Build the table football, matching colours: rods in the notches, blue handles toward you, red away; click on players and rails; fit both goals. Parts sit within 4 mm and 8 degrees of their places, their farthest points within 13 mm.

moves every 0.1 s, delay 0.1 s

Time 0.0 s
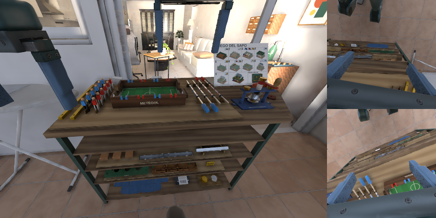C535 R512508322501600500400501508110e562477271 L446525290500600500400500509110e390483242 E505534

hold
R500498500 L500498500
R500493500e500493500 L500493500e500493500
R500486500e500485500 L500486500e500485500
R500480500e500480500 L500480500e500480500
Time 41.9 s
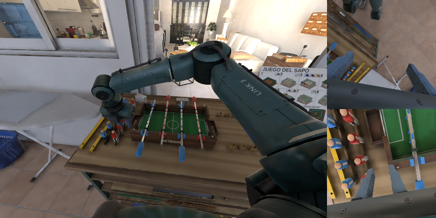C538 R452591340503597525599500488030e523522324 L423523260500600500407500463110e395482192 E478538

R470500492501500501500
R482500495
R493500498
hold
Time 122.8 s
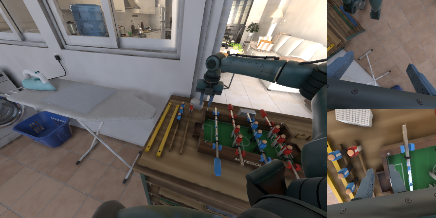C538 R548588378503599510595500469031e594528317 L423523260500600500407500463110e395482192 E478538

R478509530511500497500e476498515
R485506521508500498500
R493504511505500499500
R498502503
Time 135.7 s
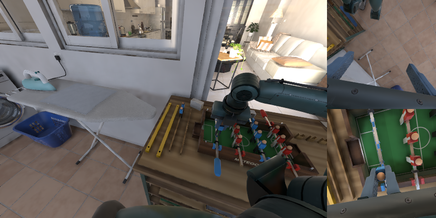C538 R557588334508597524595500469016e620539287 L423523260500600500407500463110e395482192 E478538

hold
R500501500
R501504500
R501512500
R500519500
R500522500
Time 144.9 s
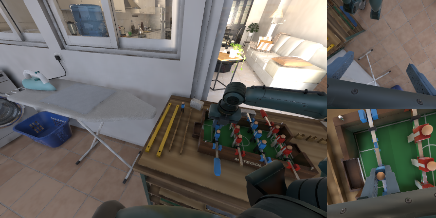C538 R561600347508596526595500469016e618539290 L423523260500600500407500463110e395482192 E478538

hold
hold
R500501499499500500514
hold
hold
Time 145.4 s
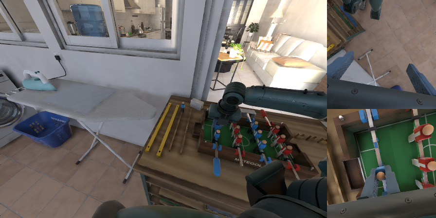C538 R561600347508596526595500469021e618539291 L423523260500600500407500463110e395482192 E478538

hold
R500497500
R500488501
R499477501
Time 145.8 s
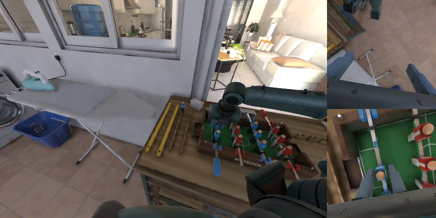C538 R561599347508596525595500469030e618538290 L423523260500600500407500463110e395482192 E478538

R497466503
R494461509
R486468521e486482521
R477481531e478477531
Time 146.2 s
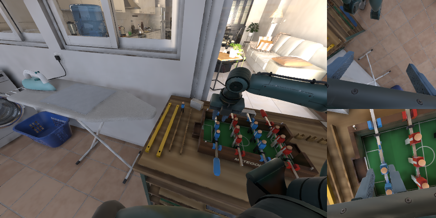C538 R559584350508596525595500469030e615534295 L423523260500600500407500463110e395481192 E478538

R473496537500500500500e472478534
R472507539
R472511540500500501500
R472513539
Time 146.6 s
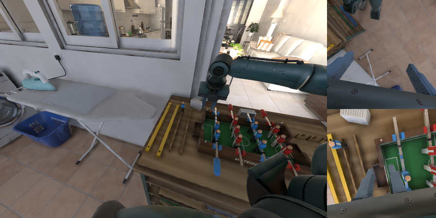C538 R548583366508597524595500469030e602526310 L423523260500600500407500463110e395481192 E478538

R472513539
R472513539
R473513538e460500524
R475512535e460501521
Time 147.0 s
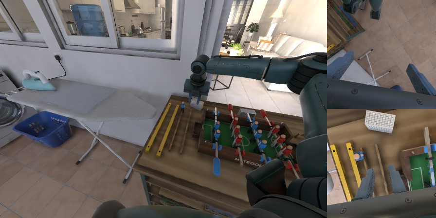C538 R534589385507597524595500468030e585526322 L423523260499600500407500463110e395482192 E478538

R481509527
R487507518500500500500
R494504510
R498502503
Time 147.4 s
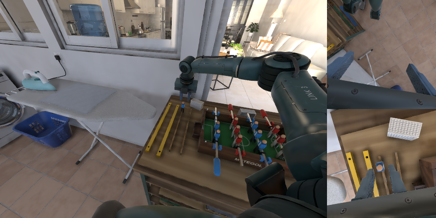C538 R528591393508597524595500468030e574527326 L423523260500600500407500463110e395482192 E478538

hold
hold
R500508500500498500500
R501516500501497500500
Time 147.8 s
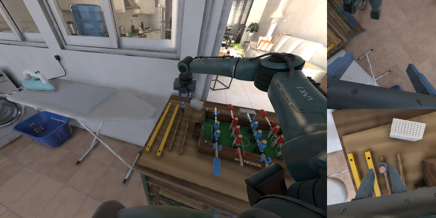C538 R528592394507597524595501469030e575528326 L423523260500600500407500463110e395482192 E478538

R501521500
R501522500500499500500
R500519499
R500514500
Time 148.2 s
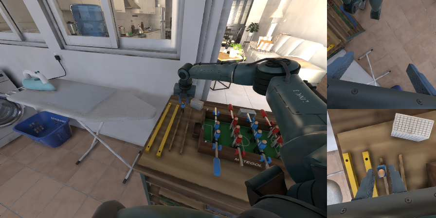C538 R528601394507597525596500472030e575532327 L423523260500600500407500463110e395482192 E478538

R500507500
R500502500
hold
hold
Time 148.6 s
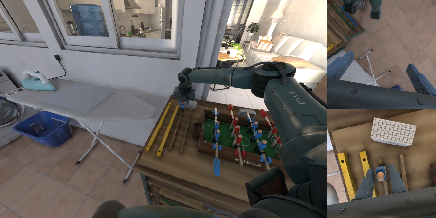C538 R528603394507597525596501472030e574533327 L423523260500600500407500463110e395482192 E478538

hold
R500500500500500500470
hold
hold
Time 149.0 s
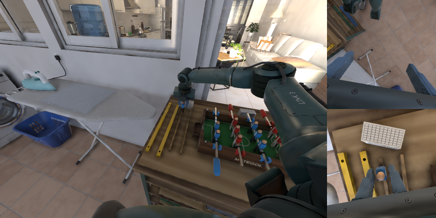C538 R528603394507597525596501472021e574533327 L423523260500600500407500463110e395482192 E478538

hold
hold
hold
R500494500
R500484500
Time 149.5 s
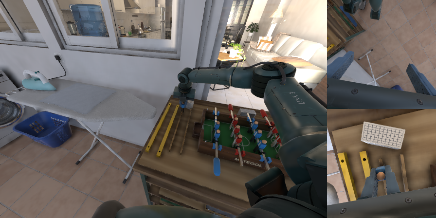C538 R528603394507597525596501472016e575533327 L423523260500600500407500463110e395482192 E478538

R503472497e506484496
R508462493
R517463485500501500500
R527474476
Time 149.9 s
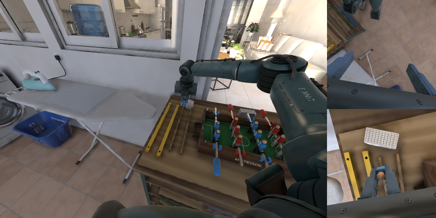C538 R530590391507597525596501472016e581526324 L423523260500600500407500463110e395482192 E478538

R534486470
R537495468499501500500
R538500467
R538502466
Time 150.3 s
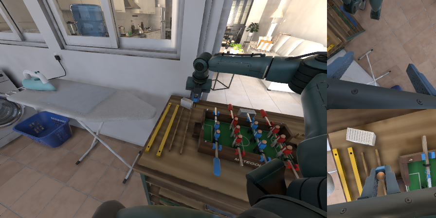C538 R545585379507597525595501470016e599527313 L423523260500600500407500463110e395482192 E478538

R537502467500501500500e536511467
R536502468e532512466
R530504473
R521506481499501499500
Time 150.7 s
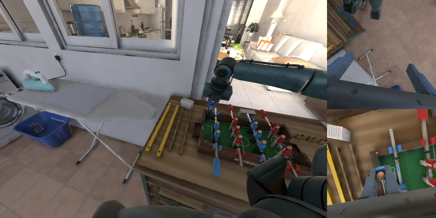C538 R562587363507597525595501469016e613533298 L423523260500600500407500463110e395482192 E478538

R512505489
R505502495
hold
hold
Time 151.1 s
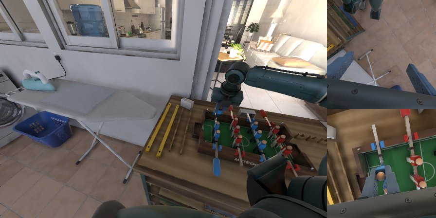C538 R566588360508597524595500468016e616535295 L423523260500600500407500463110e395482192 E478538

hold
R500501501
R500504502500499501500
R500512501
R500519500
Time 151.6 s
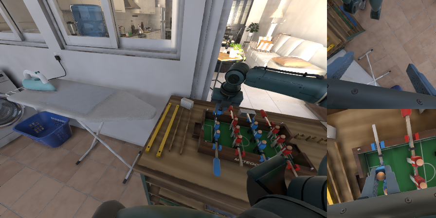C538 R566591361507597524595501469016e616535295 L423523260500600500407500463110e395482192 E478538

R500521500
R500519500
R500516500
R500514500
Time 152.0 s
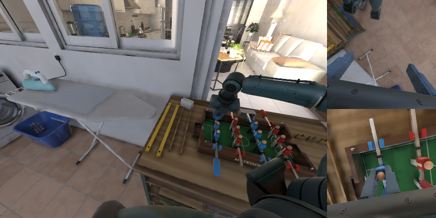C538 R566598361507597524595501469016e615536295 L423523260500600500407500463110e395482192 E478538

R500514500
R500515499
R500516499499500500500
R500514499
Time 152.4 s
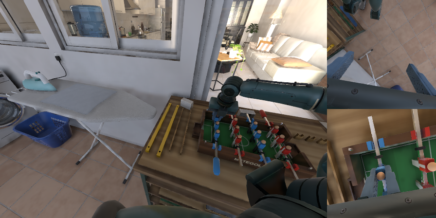C538 R566600362507596526595501469016e615537296 L423523260500600500407500463110e395482193 E478538

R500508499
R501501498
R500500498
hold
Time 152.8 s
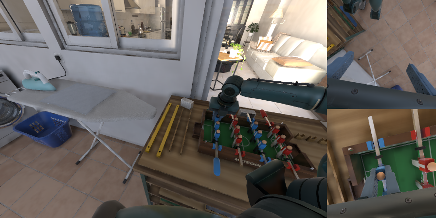C538 R566599360507596526595501469016e616537295 L423523260500600500407500463110e395482192 E478538

R500500499
hold
R500500500499500500528
hold
hold
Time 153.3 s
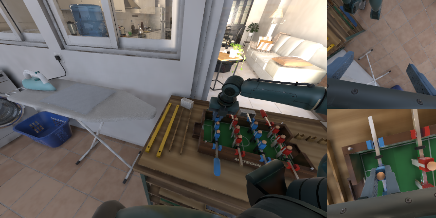C538 R566600360508596525595501469022e616537295 L423523260500600500407500463110e395482192 E478538

hold
hold
hold
hold
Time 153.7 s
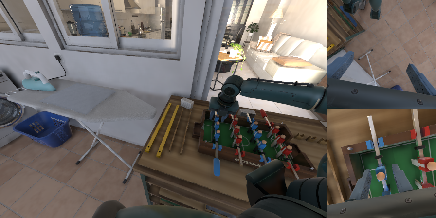C538 R566600360507597525595501469044e615537295 L423523260500600500407500463110e395482192 E478538

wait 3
R500497500
R500486500
R498474500
R489465501499500501500
R477462503497500501500e488485516
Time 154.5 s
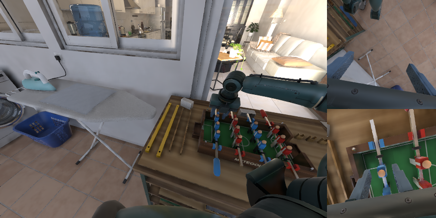C538 R564590360507597524595501469044e615535296 L423523260500600500407500463110e395482192 E478538

R462473505496500501500e477479528
R450488506495500501500e469478534
R445497506494500502500e462480536
R444499506494500502500e459484534
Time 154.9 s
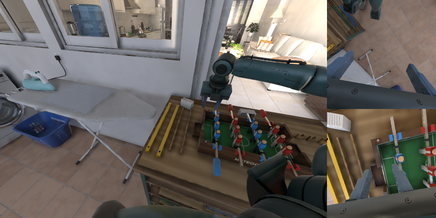C538 R547582362506598518595500469044e602526309 L423523260500600500407500463110e395482192 E478538

R445499507495500502500e457487531
R444498507495500502500e455491528
R444498506494500503500e454493524
R445498506494500503500e452495521
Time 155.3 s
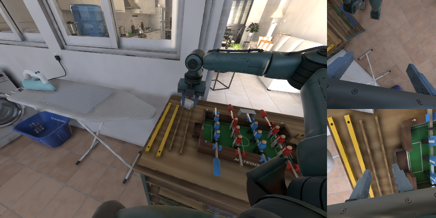C538 R523581365503599510595500469044e583521322 L423523260499600500407500463110e395482192 E478538

R447497507495500502500e452496517
R450498506496500502500
R460499504496500502500
R472499503
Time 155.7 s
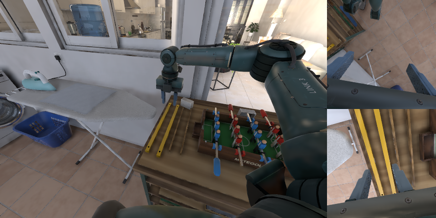C538 R501580368500600502595500469044e563521328 L423523260500600500407500463110e395482192 E478538

R486499502499500501500
hold
R500500500
hold
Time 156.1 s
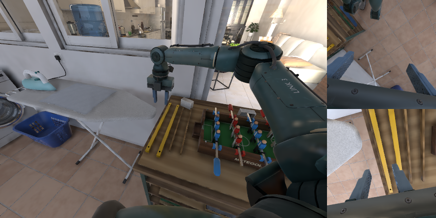C538 R495580368499600499595501469044e559522329 L423523260500600500407500463110e395482192 E478538

R500502500500500500486
R500513500
R501527500
R501541500501500499500e499515503
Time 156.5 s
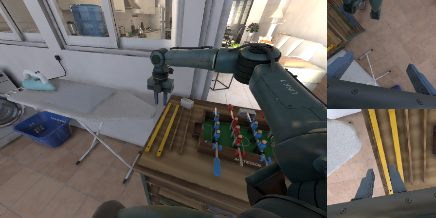C538 R495586368499600499595501469030e559524329 L423523260500600500407500463110e395482192 E478538

R500549500e497518503
R500551499e497522503
R501548500e495522503
R501538500
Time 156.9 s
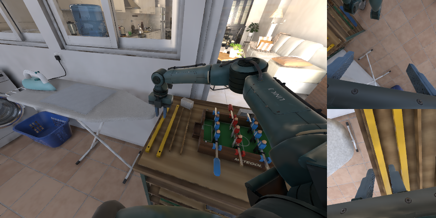C538 R495607368500600500595500469030e557533331 L423523260500600500407500463110e395482192 E478538

R500525500
R500512500
R500504500
hold
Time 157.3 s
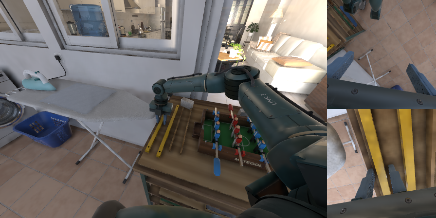C538 R495614368500600500595500469030e557537331 L423523260500600500407500463110e395482192 E478538

hold
R500499500500500500470
hold
hold
hold
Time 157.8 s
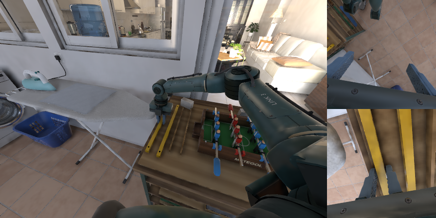C538 R495614368500600500595500469016e557537331 L423523260500600500407500463110e395482192 E478538

hold
hold
R500498500
R500488500
R501475499
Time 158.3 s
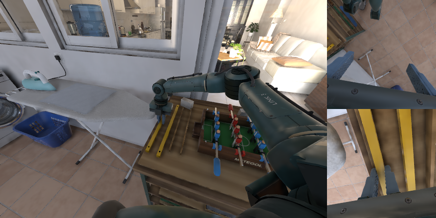C538 R495612368500600500595500469015e557536331 L423523260500600500407500463110e395482192 E478538

R504464496500501500500
R510458493500502500500e516478496
R517461489500508500500e523476493
R523468485499515500500
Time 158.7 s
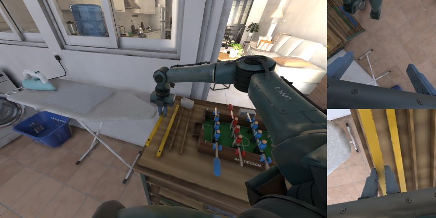C538 R501594364500600501592501461015e564527329 L423523260500600500407500463110e395481192 E478538

R528478481499518500500
R532486478499518500500
R534493477499518500500
R535497477499519499500e537496483
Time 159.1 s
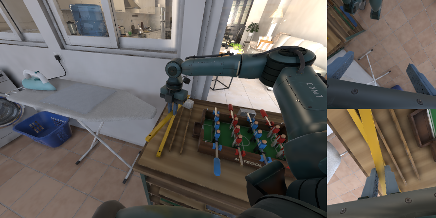C538 R513588356499600500580501440015e580523323 L423523260500600500407500463110e395482192 E478538

R535499477500519499500
R535499476500518499500
R535499476499518500500
R535499477499518500500
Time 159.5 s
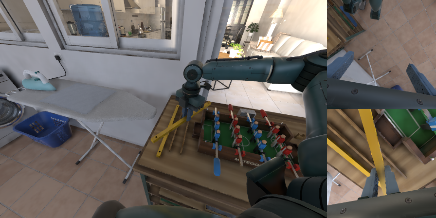C538 R528588346500600500560500420015e596525314 L423523260500600500407500463110e395482192 E478538

R535499477499518499500
R535500477500518499500
R535500476500518500500
R535499476499518500500
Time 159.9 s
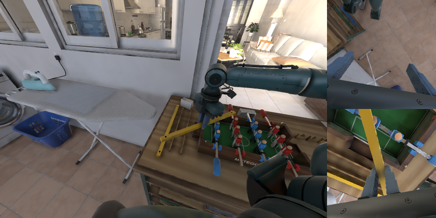C538 R544588336500600500535500406015e611531301 L423523260500600500407500463110e395482192 E478538

R535499477499518499500
R535499477500518499500
R535499476500518499500
R535500476499518500500
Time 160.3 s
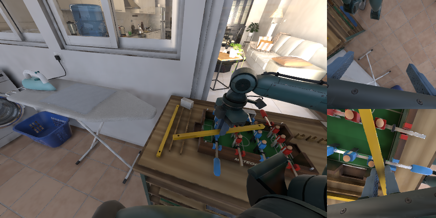C538 R559588325500600500509500400015e621541284 L423523260500600500407500463110e395482192 E478538

R535500477499518500500e513529456
R534501477500518499500e508530457
R534503476500518499500e506523453
R533506477499517499500e505511452
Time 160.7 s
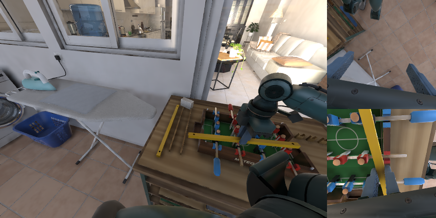C538 R574588315500600500481500402015e626552264 L423523260500600500407500463110e395482192 E478538

R526510483499512500500e503501460
R517512490500507500500e501497472
R509508495e500496486
hold
